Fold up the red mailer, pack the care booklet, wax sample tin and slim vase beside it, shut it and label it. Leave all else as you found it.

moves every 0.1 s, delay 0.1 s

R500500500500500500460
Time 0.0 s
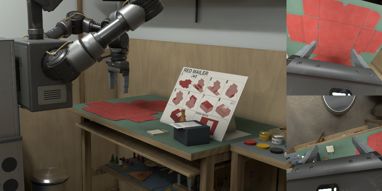C511 R472586707500600500446500584110e503496656 L469601822500600500446500584110e409515827

R502502503500513500460 L499501496500504497500
R506506509500533500460 L499502489501511491500
R509510514500550500466 L498502483501516487500
R510511516500556500500e502507515 L498502481501518485500
R511511516500557500500e502506514 L498502480501518485500
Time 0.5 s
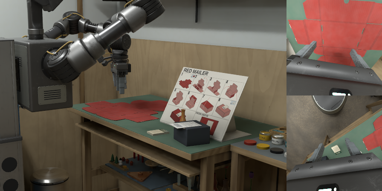C511 R475589711500600500488500599064e504498659 L468602817511599500459504591110e404516831

R511511515500557500500e502507514 L498502480501518485500
R510511516500557500500e504510514 L498502479501518485500
R510511516500557500500e504511513 L498502479501518485500
R510511516500557500500e503511513 L497502479501518485500
R511511516500557499500 L497502480501518485500
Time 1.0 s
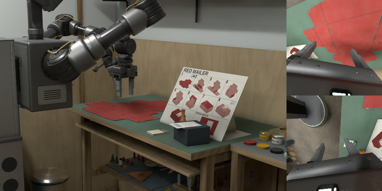C511 R480594718499600500573501568064e505502666 L467603808535594496489509599110e393519838

R509508512500544499500 L497501484501514488500
R504504506501524499500
R501501501 L500500497
hold
hold
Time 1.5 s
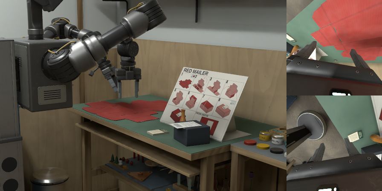C511 R483597722500600500597500525064e506505669 L466603803546588491506508600110e386523842

B500500502
B502500511
B506500527
L499500501 B509500545
R499500503 L499501503 B511501558
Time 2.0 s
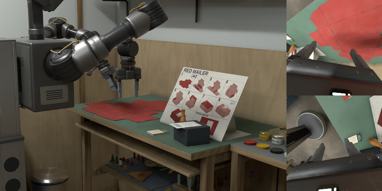C511 R482596728500600501595499530064e508505674 L462603807546588493501508600110e382523843

R499500503 B513501567
L498500502 B513501567
L499499500 B512501560
B510501548
B507500533
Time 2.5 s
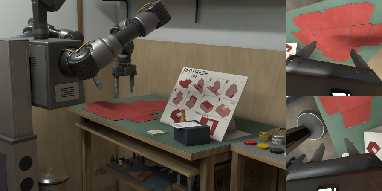C511 R476597755500600500586500551064e513505708 L439603828547588503478508597110e353523844

L501500498500500500500
R501500498 L502499498
hold
hold
R500500500
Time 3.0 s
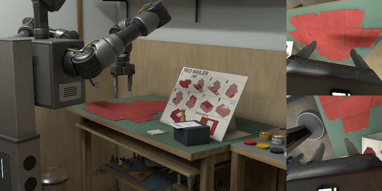C511 R475597759500600500584500554064e514505717 L435603831547588505474508596110e346523844

hold
hold
hold
L500500499
hold
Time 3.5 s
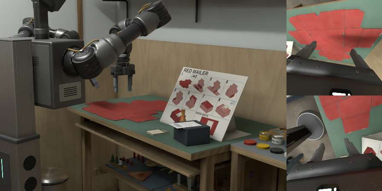C511 R475597759500600500584500554064e514505717 L435603831547588505474508596110e346523844

hold
hold
R499505512499519505480 L500506496502507503460
R498511524498538510500 L500512492503514505460
R499515534497550513500 L501517490504519507460
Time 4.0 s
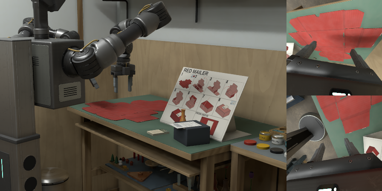C511 R474597762497600500591503542060e514506717 L434604830545589504479506598110e347524844

R500516536497551513500 L502518491504519508500
R500515537498551513500 L501517490505519508469
R500514537498551513500e510530505 L500516490505519507500
R501514539498551513500e508530506 L499516489505519507500
R502515541498550513500e507531506 L499516491505519508500
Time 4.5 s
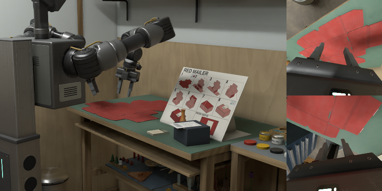C511 R475605779477597507589524460044e519521721 L435613825534594498511498599064e355525844

R501516543495550515500 L499517491505519508500
R502517543493549518500 L500517491504519508500
R502517543491549520500 L500517491504519507500e525499494
R503518542490548521500 L500516491504519507500
R503519544489547521500 L500516490505519507500
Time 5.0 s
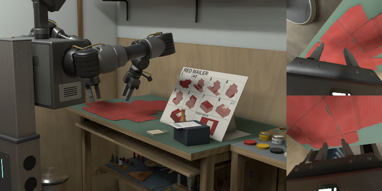C511 R476613799462590521523531408044e521538726 L435621821521598496541494591064e367526842

R504521545489547522500 L499516491505519508500
R505523547490547521500 L499516492505518508500
R506525549490547521500 L499516492505518508500
R507528551490547521500 L500516491504519507500
R507529549490544520500 L500516492504518507500
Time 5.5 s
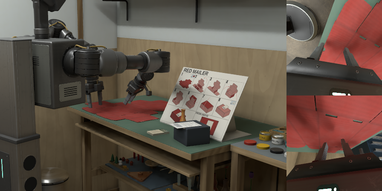C511 R478623822454580539444508418044e517557732 L435628817508600500568495573064e379526838

R505524533494530514500 L499515495503512505500
R502517516 L500513498
R500512504 L500511499
R499510500 L500509499
R499507500500500500500
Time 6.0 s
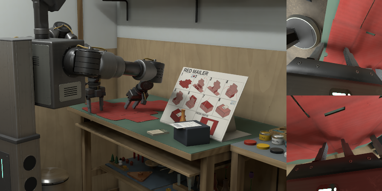C511 R480633833457576548420491441044e510569738 L435634815502600502578497563064e387530835

L500503501
L500502501
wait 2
R500507499 L505501504500500499500
L509501507
L511501508501500499500
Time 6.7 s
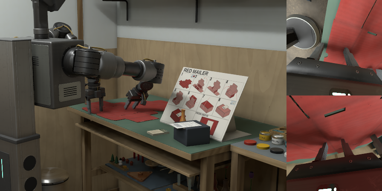C511 R480633833457576549419492442044e510570737 L435635815503600502578496563063e387531835

L509501507e504497497
hold
L506500505500500498500
L506498504498500496500
L506496504496500492500
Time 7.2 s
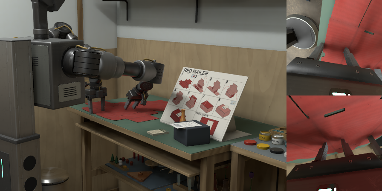C511 R480633833457576550419493442044e510570737 L437635817503600502578496562065e388531834

L505494503495500488500
L504493503496500484500
L504491502499502480500
R497507499 L504490502502504477500
L504489502506506475500
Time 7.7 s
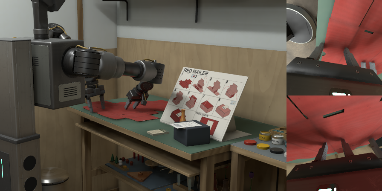C511 R480633833458576550419493442044e511570737 L438633817521598496578485561065e375533841

R497507499498499500500 L504488501509506476500
R497508498501499495500e503500497 L504484502512503480500e473505507
R496509498505499491500e507503492 L506480504514499486500
L509478506514495494500
L512477507512493500500
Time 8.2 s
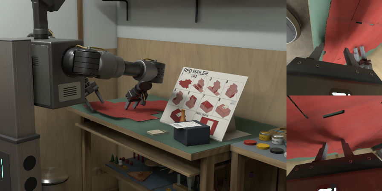C511 R480633833463576552419500442043e512570735 L438627817551586507572453551065e360536846

R497508498499499500500 L516478509510493505500
R497508498 L519479512508493508500
L521482515505494509500
L523486517503495509500
L524490518500496507500
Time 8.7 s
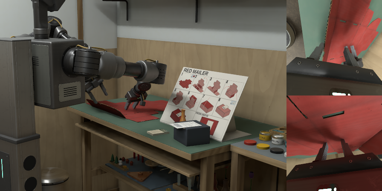C511 R480633833464576555418503442042e513570734 L444617821542587524571452551064e376521837

L525494519499498506500e517494490
L526500520496499506500e515501493
L526507520495500507500e519507493
L524515518493500509500
L521520516492500511500
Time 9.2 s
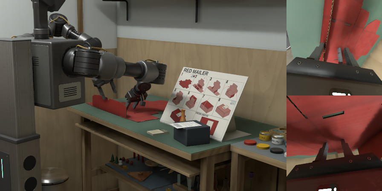C511 R480633833464576555418503442042e513571734 L455616829530593522575463554064e385520833

L518524514492500511500
L512522511492499511480
L486514504490500514500
L460504497488500517463
L451500493492500512500
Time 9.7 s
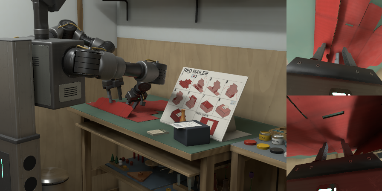C511 R480633833464575555418502442043e513571734 L460624833511599507580487558046e396528829

L459501490496500506469
L473502490e482493509
L484501493
L494502499501499500500
R499504499498499499507
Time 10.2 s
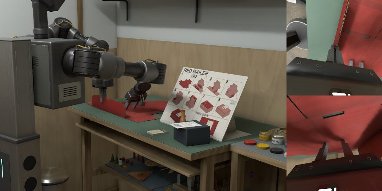C511 R480633833464576554418503442043e513570734 L443624829500600500582500558003e389525832

R499481498498499499500
R499458494496499499520
R495448478490499494500 L495502497
R489461456481498487500 L491502493500498500500
R484475437474497481500e493442510 L487502488
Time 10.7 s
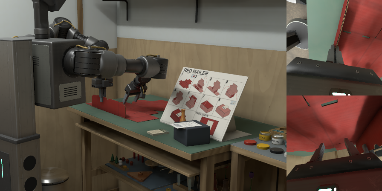C511 R480622830465579550419500442065e515562735 L443624829500600500581500558002e388524833

R483482427470497478500e484433514 L485502485500498501500
R481486421469498477500e472425517 L484502483499498501500
R480487419471498478500e464423516 L483502482499498501500
R471492418480498484500e471431504 L483502481499498501500
R462496418490498492500e486450493 L483502481
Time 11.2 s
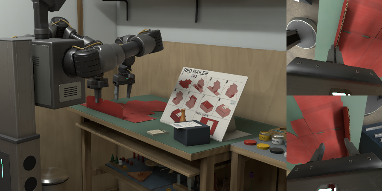C511 R471613797494599509421501439065e507531740 L437624822501600500579499561002e384523834

R456501418496498498500e498473490 L484502481499498501500
R456506422498498501500e498491497 L486502482
R468526443498498501500 L487502485499498501500
R481545467498498501500 L488502489
R492540486 L492502494
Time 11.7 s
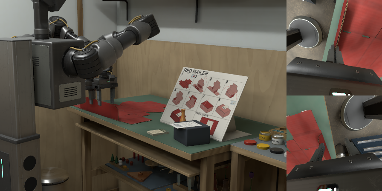C511 R453615762501600501423501437065e503520739 L430624814501600501577499564002e381523836

R498520495 L497502497
hold
L499502498500500500500
hold
hold
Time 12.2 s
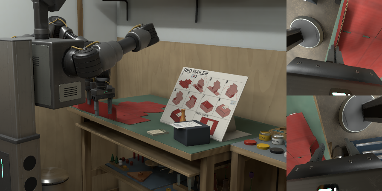C511 R451625758500600500423500436065e503528743 L428624812500600500577500564002e381522836

hold
R511500514
R520500527
R523500534
R517500532
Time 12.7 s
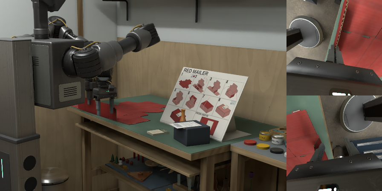C511 R454625763500600500423500436064e504529741 L428624812501600501577499564002e381522836

R510500533e494499505
R503500535e488499510
R495500536e481500515
R488500534
R482500528
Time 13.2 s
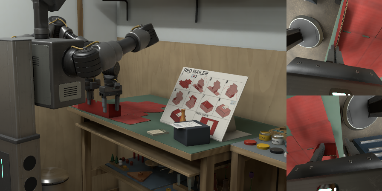C511 R458625779500600499423499436064e501529744 L428624812500600501576499565002e381522836

R478500522
R477500514
R480500508501500500460
R488500503501500500460
R495500501501500500460
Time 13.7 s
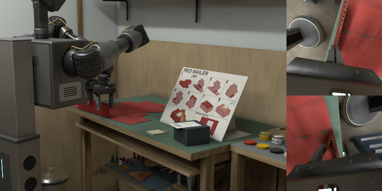C511 R449625788500600499423500436065e491531751 L428624812500600501576499564002e381522836

R499500500500499500460
R500500500500499500460
R500500500500500500472
hold
hold
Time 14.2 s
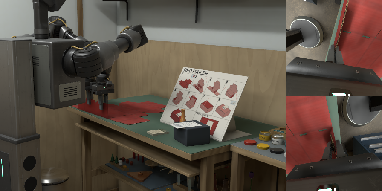C511 R448625789500600500424501435015e490531752 L428624812500600500577500564002e381522836

L500502501500499500518
L499502502
L495500505500499500540
L483489519500499500540
L469475533500499500536
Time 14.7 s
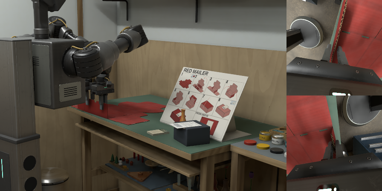C511 R448625788500600500423501436010e490531752 L427624813500600500577500564028e380523836

L457468538e442477509
L451471530e440478506
L446482506
L446497485
L460524481
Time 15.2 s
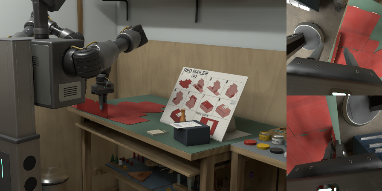C511 R448625788500600500423501436010e490531752 L408613825501600500576500565064e355514840

L482544491
L509539508e513537512
L529520519
L537503519
L535499512
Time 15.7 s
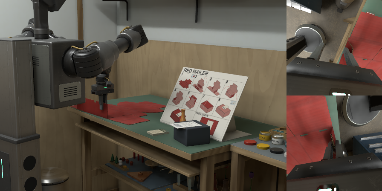C511 R448625789500600500423500436010e490531752 L402625824500600500576500565064e353526844

L535499504
L536500498
L535500490
L531500483
L524499477
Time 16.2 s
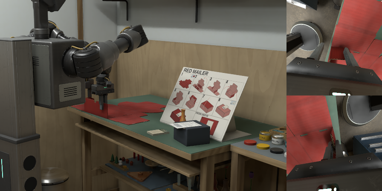C511 R448625788500600500423501436010e490531752 L419625826500600500576500565064e368527842

L517500474e524497491
L509500475
L505500479500500500460
L501500488500500500460
L500500495500500500460
